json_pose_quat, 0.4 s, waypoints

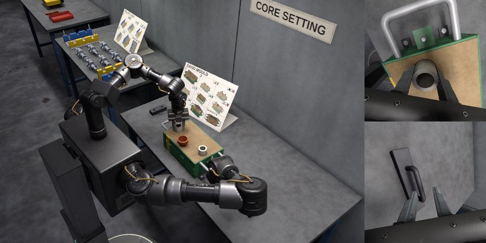R 496 -368 111, 64 -10 -76, 76 -12 64, 31. L 548 130 130, 0 0 -100, 81 -58 0, 43. Base. Camera -273 -902 1269, 49 59 -64, 77 -64 -1
{"right": {"position": [0.496, -0.368, 0.111], "rotation": [0.261, 0.715, 0.609, 0.222], "gripper": 0.031}, "left": {"position": [0.548, 0.130, 0.130], "rotation": [0.001, 0.889, 0.459, 0.001], "gripper": 0.043}, "base": [0.000, 0.000, 0.000]}

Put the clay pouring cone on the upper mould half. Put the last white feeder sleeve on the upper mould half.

{"right": {"position": [0.513, -0.369, 0.076]}, "left": {"rotation": [0.001, 0.889, 0.457, 0.002], "gripper": 0.056}}
